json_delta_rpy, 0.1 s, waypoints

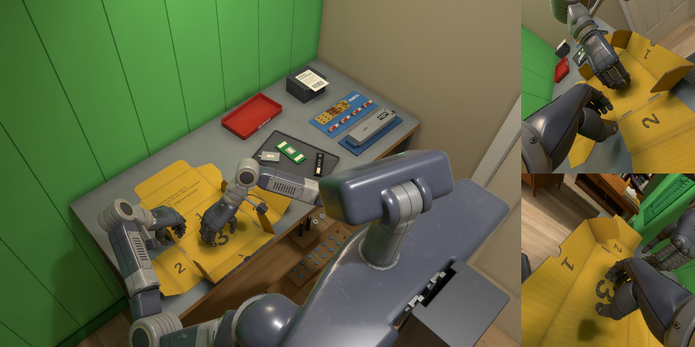R 483 26 17, 0 0 -100, 7 100 0, 53, tips 15 13 124, 21 80 125, 4 81 125, -12 81 122, -28 83 109. L 552 151 66, -1 0 -100, 0 100 0, 27, tips 15 -25 124, 21 -67 126, 4 -67 125, -12 -67 122, -28 -69 110. Base. Camera -107 391 1147, 48 -42 -77, -67 -74 -1

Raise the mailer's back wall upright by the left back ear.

{"right": {"position": {"x": -0.3, "y": -0.8, "z": -11.4}, "rotation": {"roll": -0.3, "pitch": 0.2, "yaw": 0.1}, "grip": 0.36, "thumb": {"thumb_x": -2.7, "thumb_y": 7.4, "thumb_z": -0.6}, "index": {"index_x": -0.1, "index_y": 0.9, "index_z": 0.3}, "middle": {"middle_x": -0.1, "middle_y": -1.2, "middle_z": 1.1}, "ring": {"ring_x": 0.0, "ring_y": 0.1, "ring_z": 0.0}, "little": {"little_x": 0.0, "little_y": 0.1, "little_z": 0.0}}, "left": {"position": {"x": 41.8, "y": 0.1, "z": -9.7}, "rotation": {"roll": 0.0, "pitch": 0.2, "yaw": 0.0}, "grip": 0.15, "thumb": {"thumb_x": 0.0, "thumb_y": -7.6, "thumb_z": 0.0}, "index": {"index_x": 0.0, "index_y": 6.1, "index_z": 0.0}, "middle": {"middle_x": 0.0, "middle_y": 4.4, "middle_z": 0.0}, "ring": {"ring_x": -0.1, "ring_y": 5.1, "ring_z": 0.0}, "little": {"little_x": 0.0, "little_y": 5.7, "little_z": 0.0}}, "base": {"forward": -0.1, "left": -0.1, "turn_left": 0.0}}
